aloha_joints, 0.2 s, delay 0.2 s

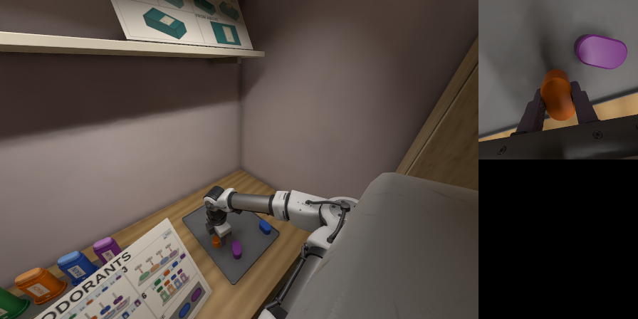R joints 95 101 -104 117 -87 72 117, 580 -268 48, 0 -1 -100, -99 10 0, 35. Torso joints 689. Base. Head -42 31. Camera 237 -61 654, 64 -58 -51, -67 -74 0
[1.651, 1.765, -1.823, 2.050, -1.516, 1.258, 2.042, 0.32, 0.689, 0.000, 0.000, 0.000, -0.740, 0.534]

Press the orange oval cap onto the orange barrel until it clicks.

[1.632, 1.891, -1.617, 1.993, -1.299, 1.402, 2.007, 0.22, 0.688, 0.000, 0.000, 0.000, -0.740, 0.534]
